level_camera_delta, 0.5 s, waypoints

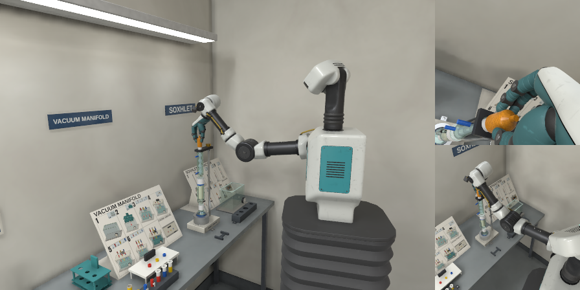R -101 262 1513, 5 100 -3, -69 6 72, 18, tips 16 28 124, 24 61 125, 6 62 124, -10 43 56, -22 42 51. Base. Camera 766, 0 19 98, 100 1 0

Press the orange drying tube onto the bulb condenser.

R500502502500500500485t502524492i497487495m500489496r500500500l500500500 B500500500
